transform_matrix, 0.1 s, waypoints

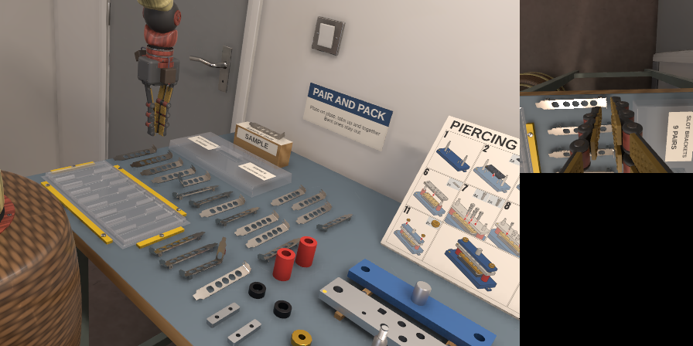R 579 298 68, 0 0 -100, 100 3 0, 13. Base. Camera -69 -593 485, 70 57 -42, 68 -72 16
matrix: -0.030 1.000 0.004 0.579 1.000 0.030 -0.002 0.298 -0.002 0.004 -1.000 0.068; gripper: 0.013
base: 0.000 0.000 0.000

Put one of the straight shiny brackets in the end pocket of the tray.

matrix: -0.015 1.000 0.006 0.579 1.000 0.015 -0.010 0.298 -0.010 0.006 -1.000 0.043
base: 0.001 -0.001 0.000
